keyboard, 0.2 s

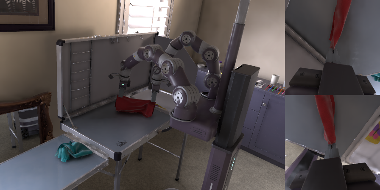R 147 668 1582, -2 100 1, -3 -1 100, 2. L -76 652 1573, -10 98 14, 3 15 -99, 2. Base. Camera 1580, 4 37 93, 99 -11 0

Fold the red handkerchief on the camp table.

R> f3 s9 q1 l1 z2 L> f8 s11 k1 q1 x1
